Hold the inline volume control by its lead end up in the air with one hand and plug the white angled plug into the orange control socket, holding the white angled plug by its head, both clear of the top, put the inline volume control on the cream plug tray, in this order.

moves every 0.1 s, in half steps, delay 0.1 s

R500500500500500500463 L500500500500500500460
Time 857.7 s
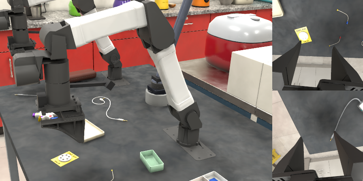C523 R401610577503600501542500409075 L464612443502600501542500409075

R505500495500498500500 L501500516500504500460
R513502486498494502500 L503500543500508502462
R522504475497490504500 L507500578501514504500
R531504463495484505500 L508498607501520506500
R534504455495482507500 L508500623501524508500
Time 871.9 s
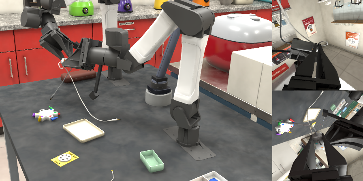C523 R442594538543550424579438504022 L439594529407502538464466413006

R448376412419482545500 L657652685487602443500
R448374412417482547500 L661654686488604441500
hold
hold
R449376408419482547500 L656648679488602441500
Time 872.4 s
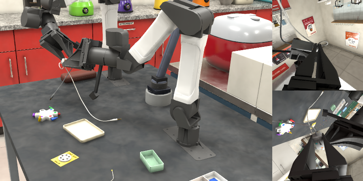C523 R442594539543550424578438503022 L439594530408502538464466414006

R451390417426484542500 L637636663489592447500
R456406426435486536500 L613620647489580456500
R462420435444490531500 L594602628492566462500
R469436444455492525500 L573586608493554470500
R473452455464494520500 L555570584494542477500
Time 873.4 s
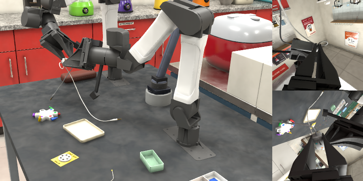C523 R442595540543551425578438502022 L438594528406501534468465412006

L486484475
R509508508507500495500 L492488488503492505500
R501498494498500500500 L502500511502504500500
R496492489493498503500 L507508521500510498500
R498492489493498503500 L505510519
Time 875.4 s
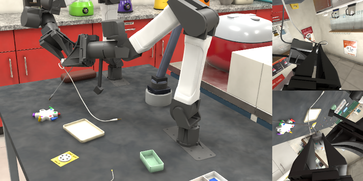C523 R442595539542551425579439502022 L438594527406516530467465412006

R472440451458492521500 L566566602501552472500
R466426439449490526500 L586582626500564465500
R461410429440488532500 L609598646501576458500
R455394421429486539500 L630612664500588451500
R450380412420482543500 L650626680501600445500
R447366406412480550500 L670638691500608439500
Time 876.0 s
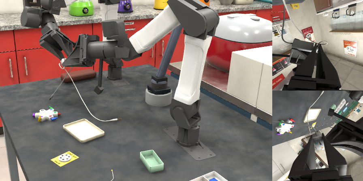C523 R442594539542550424579438503022 L439594529407517532464466413006

R444354401406478553500 L687648702501616433500
R442348399401476556500 L698654708500622429500
R441342395399476558500 L706658711500624427500
L710660712501626425500
R442346397401476558500 L704658709502622427500
R445364404410478554500 L680646693501610433500
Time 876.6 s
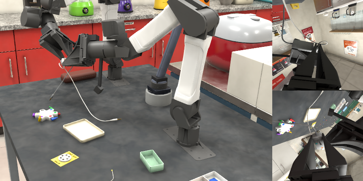C523 R442594539542549424578438503022 L439594530407516533463465414006

R450384412421482547500 L651632674501598443500
R455402421432484539500 L626616655500584451500
R461420432444488533500 L599600634501570460500
R469438444455490527500 L577584610500556465500
R475456455464492520500 L553566582500542474500
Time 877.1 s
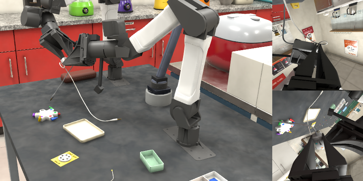C523 R442594539542550425578438503022 L439593529406516532465465413006

R483472469476496512500 L533546556501526482500
R491486480486496508500 L519532534500516488500
R493488483486496508500 L517528531500514490500
R493488483 L517528531
R493488483487498506500
L517526533502514490500
L517526533
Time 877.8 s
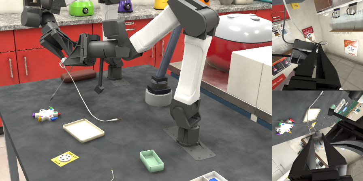C523 R442595539542551425578438502022 L439593528406516530466465413006

hold
R491484480486496508500 L518520538501518492500
R487480471482496511500 L525506565509530495500
R480472460473494516500 L536492597514544498500
R472464449466492523500 L551484628520560499500
R466454435457490527500 L569478658524576502500
R460444424450488534500 L588472687528592503500
R454434415440486541500 L608466711532606503500
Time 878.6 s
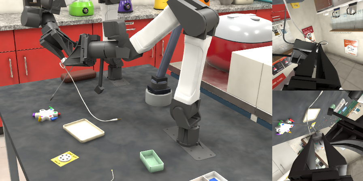C523 R442594539543550424578438503022 L439593530406514532465466413006

R447426406435484546500 L627462731534620506500
R442418399429482549500 L644458750534632506500
R437414394426482552500 L659458760533642508500
R434408389424480556500 L670458766533648510500
R432410389423482558500 L674460767531650509500
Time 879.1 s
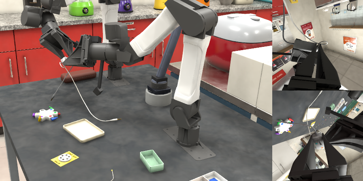C523 R442594538543549424578438504022 L439593531406507534465467412006

R431414391 L671466760529650509500
R436426400433484549500 L652472741526636504500
R446438412442486543500 L629480719520618501500
R454450423451488536500 L605486692516602499500
R460462434460490530500 L582490662514584498500
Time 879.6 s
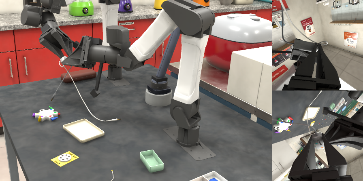C523 R442593538542549424579439504022 L439592530406501535467466412006

R470470448468492523500 L563500632511568498500
R478480462477494516500 L544510599507550495500
R488488476486496510500 L527514566505534495500
R496496487493498505500 L514518535501520494500
R498496488493498503500 L513518531501516494500
R498496488 L513518531
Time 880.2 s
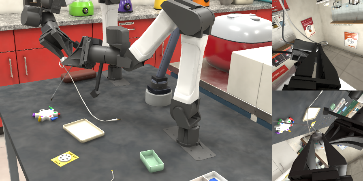C523 R442594539542550424579438503022 L438593529406503533468465412006

hold
hold
hold
R508508503505498497500 L498498498504498501500
R517518517516500491500 L487486469503486507500
R517518517 L489486472503486507500
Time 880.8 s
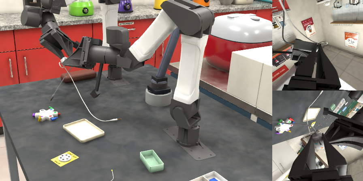C523 R442594539542550425579438503022 L438593528406503533468465412006

R512514512511500494500 L491488482503490505500
R508508503505500497500 L496498497502498500500
R504502501502500498500 L503504509502504498500
R502500498500498498500 L503504509
L501504504500502500500
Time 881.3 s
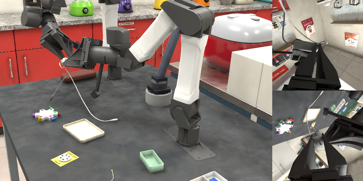C523 R442595539542551425579438503022 L438594528406503533468465412006

hold
R502498498500500500500
hold
R502498498
hold
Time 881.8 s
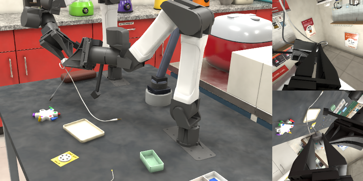C523 R442595539543551425578438502022 L438594528406503533468465412006

R501496496498498502500 L504502511502506500500
R492490485491498507500 L516500539504520499500
R483480469482496513500 L528496572506536499500
R473472457472494520500 L543494603509550497500
R468466450466494523500 L555494621511562498500
R473472457472496520500 L544494601509550497500
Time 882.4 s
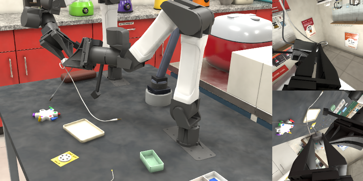C523 R442595539543550425578438503022 L439594529406503535466466412006

R481482470482496513500 L527498569506534499500
R489490482490498509500 L514500539502518498500
R497496493495498503500 L502502512500506498500
R499498494498500502500 L501502508500504498500
R501496494 L503500509502504500500
L502500511
R499496494496498501500
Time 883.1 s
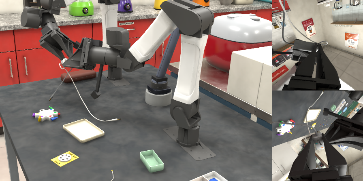C523 R442595539543551425578438502022 L438594528406504533468465412006

hold
R501496494
L503500509502504500515
hold
hold
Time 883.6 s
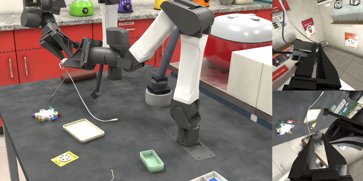C523 R442595539543551425578438502022 L438594528406503533468465412017

hold
L505500507
L522500492
L540498468
L551484438
R502496490498498502500 L546468408
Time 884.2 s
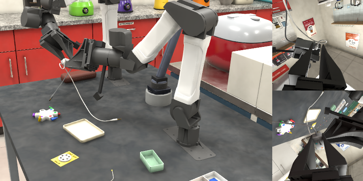C523 R442595539543551425578438502022 L442595526406504535466465412021

R510502467500494510500 L536460395
R518508442505490521500 L529462391
R527516411508484536500 L523464390499502496500
R531522392513480545500 L521460388
R533530388516478549500 L516452391
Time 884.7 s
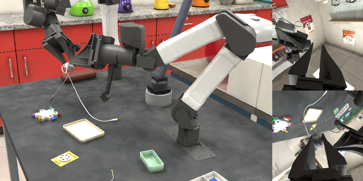C523 R446597529540559430586449506022 L450584500406502535466466412021

R532536394518478552500 L512442393
R532540408517476554500 L509446408
R528544421518476552500 L508456428
R524550431518476552500 L505468446
R521556439518476552500 L502478464
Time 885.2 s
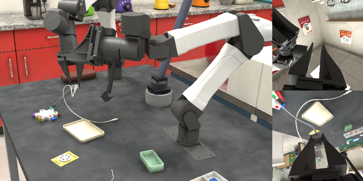C523 R453606505520582446598489519022 L452573476406503535466466412021

R514558452520476552500 L499488482
R510558463518476550500 L499496494
R507556473515480541500 L500498498
R505550483511486530500
R504542487505492517500
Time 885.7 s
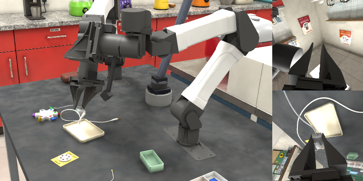C523 R456621494491592461589525538022 L452570471407503535466466412021

R502534490
R501524496
R502514498
hold
hold
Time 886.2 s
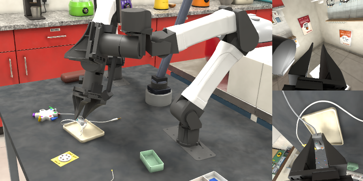C523 R456627492486591462586531541022 L452570471406503535466466412021

hold
hold
hold
hold
hold
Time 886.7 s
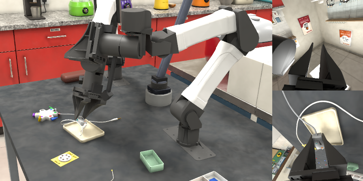C523 R456627492486591462586531541022 L452570471406503535466466412021

hold
R502520498
R502532498502498498500
R502534500508498489500
R508526501512498480500
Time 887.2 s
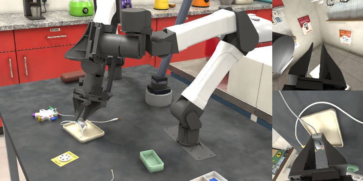C523 R456629492486592463586530541022 L452570471406503535466466412021

R506518501513500474500
R504516503515500470500
R504518503515500470500
R505518505515500472500
R505516505514500476500
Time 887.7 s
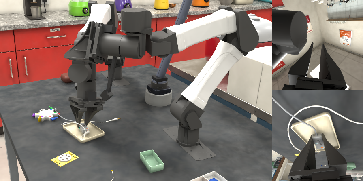C523 R458634492509596474590504544022 L452570471406503535466466412021

R503514505514498480500
R503516505511498486500
R505518505508500489500
hold
hold
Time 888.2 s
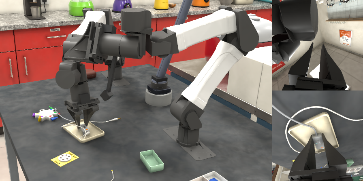C523 R458634492520596479589491544022 L452570471406503535466466412021

R505518505505498497513
hold
R501518506505500497500
hold
R503516507
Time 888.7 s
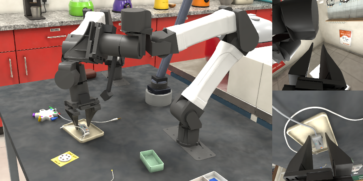C523 R458634492522595479589489545035 L452570471406503535466466412021

R503504507
R501500508
hold
hold
hold
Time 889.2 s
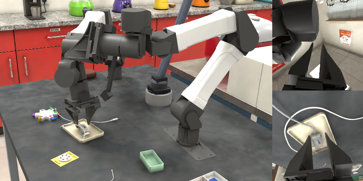C523 R459632493522596480589489545035 L452570471406503535466466412021

L510494475
R502506502 L522490451
R501482506 L529488436
R498458514 L528488440
R500444526 L523490449
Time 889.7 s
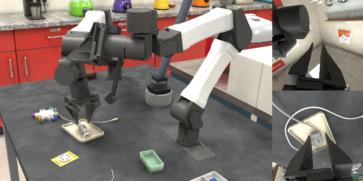C523 R459629494522596481589488544035 L457568460406503535466466412021

R500436538 L516492464
R498442538 L509496481
R499460528
R499478518
L500496498
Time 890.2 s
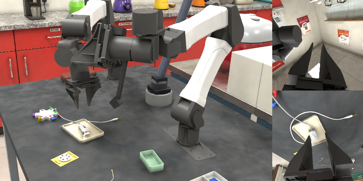C523 R458619501522596482589488544035 L460568455407503535466466412021

hold
hold
hold
hold
hold
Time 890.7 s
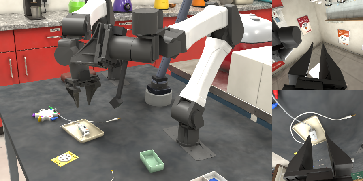C523 R458619502522596482589488544035 L460568455406503535466466412021

hold
hold
hold
hold
hold
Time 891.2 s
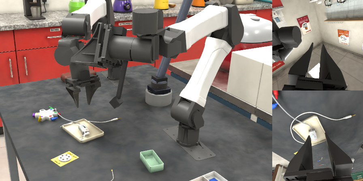C523 R458619502522596482589488544035 L460568455406503535466466412021

done
